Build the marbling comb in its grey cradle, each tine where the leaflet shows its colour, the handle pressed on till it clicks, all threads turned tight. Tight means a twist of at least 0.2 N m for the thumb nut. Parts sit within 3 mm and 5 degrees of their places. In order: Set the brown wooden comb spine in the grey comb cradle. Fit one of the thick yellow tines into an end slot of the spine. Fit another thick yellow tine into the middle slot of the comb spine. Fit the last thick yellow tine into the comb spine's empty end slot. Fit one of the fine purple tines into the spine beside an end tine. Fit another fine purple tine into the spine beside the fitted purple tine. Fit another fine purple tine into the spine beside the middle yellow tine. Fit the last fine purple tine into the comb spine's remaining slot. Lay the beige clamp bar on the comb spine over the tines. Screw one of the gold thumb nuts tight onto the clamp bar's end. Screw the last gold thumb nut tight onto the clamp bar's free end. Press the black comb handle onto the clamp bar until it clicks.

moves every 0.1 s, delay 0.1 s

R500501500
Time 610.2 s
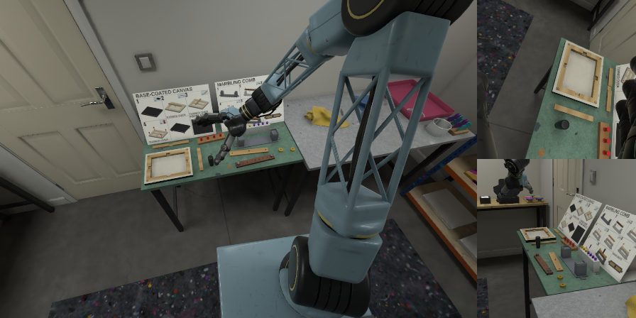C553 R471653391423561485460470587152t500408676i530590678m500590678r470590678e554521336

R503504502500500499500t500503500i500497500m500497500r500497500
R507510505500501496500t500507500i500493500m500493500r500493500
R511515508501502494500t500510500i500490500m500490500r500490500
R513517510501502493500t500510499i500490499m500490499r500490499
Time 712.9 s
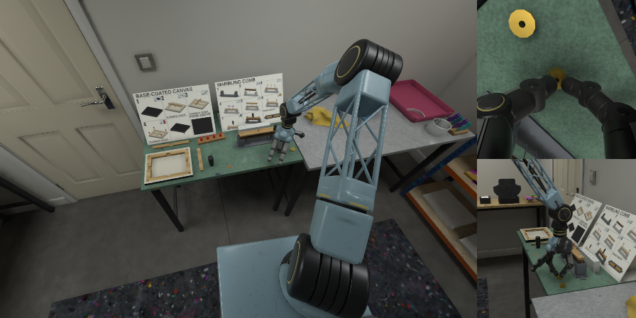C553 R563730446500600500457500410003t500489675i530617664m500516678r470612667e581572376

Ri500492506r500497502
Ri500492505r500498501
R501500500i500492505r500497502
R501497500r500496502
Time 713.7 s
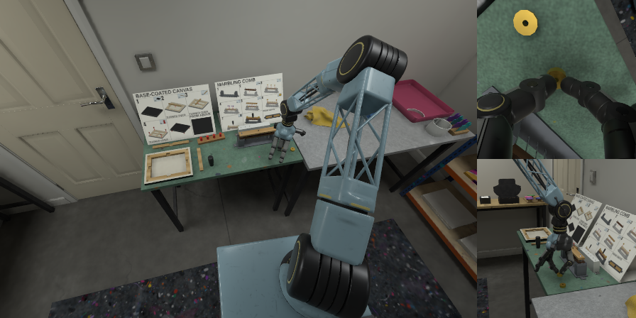C553 R563724446500600500457500410003t500488676i530600674m500515678r470605672e581568374

R500494500
hold
Ri500497501
R500501500
R498499500
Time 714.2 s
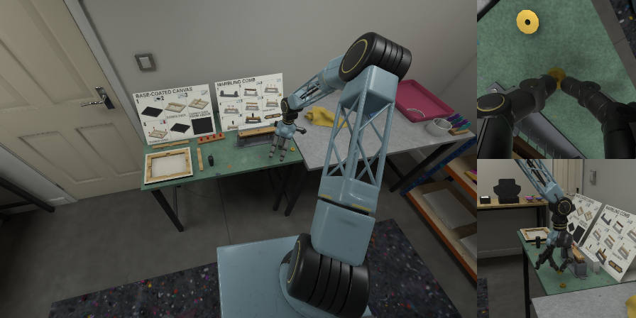C553 R563722446500600500457500410003t500488676i530596676m500515678r470601674e581567373

R491491497500496500500
R483481494500492500500
R474471491500489500500
R467464490500487500500
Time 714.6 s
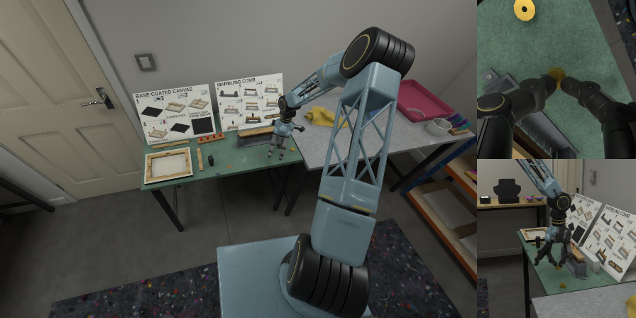C553 R556715444500600500466500406003t500488676i530595676m500515678r470601674e579561370

R463461488499485500500
R461462489499484500500
R458470494499484500500e482481490
R454480499500485500500e480490498
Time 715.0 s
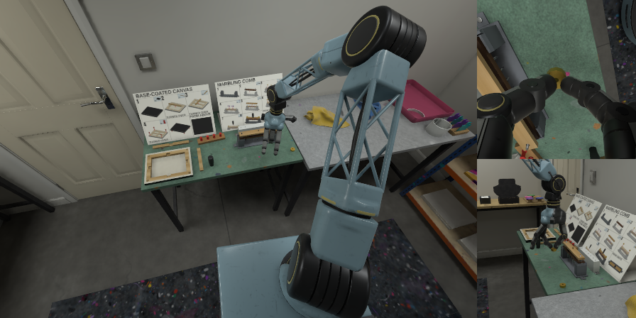C553 R540699440501600500488500401003t500488676i530595676m500515678r470601674e573550365

R448491505500485500500e479500506
R446498509499484500500e478509512
R446502512499484500500
R449503517500485501500
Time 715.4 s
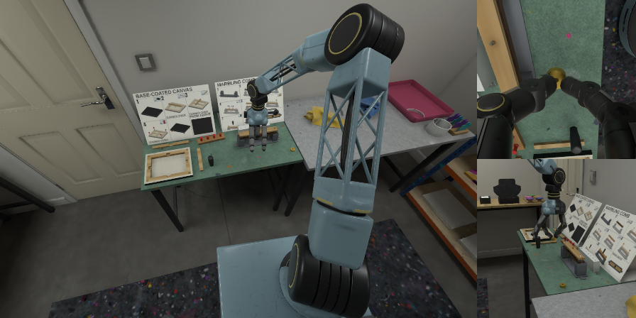C553 R517697443501600499512499401003t500488676i530595676m500515678r470601674e563553369

R457506524500485501500
R467509531500486500500
R478510530501489500500
R487508523501493501500
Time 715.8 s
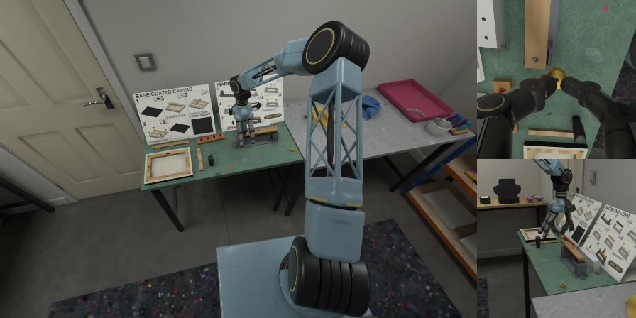C553 R502700454501600499531499405003t500488676i530595676m500515678r470601674e556565377

R496504512501496501500
hold
R500501500501500500500
hold
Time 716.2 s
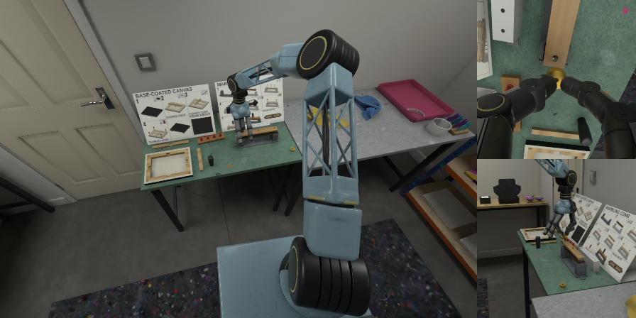C553 R501700458500600500534499406003t500488676i530595676m500515678r470601674e555568379

hold
R503502502
R506503503
R508505504501500500500
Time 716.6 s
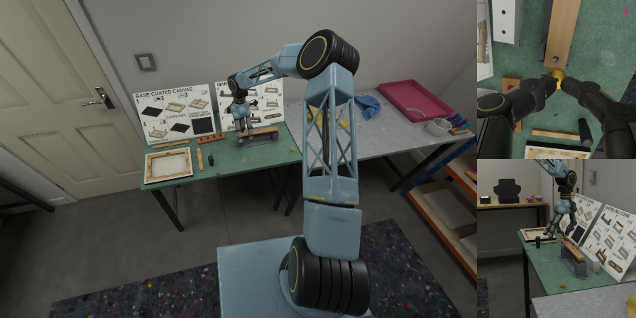C553 R502701459500600500534500406003t500488676i530595676m500515678r470601674e556568379

R508507504
R506507502
R503507501
R501506501
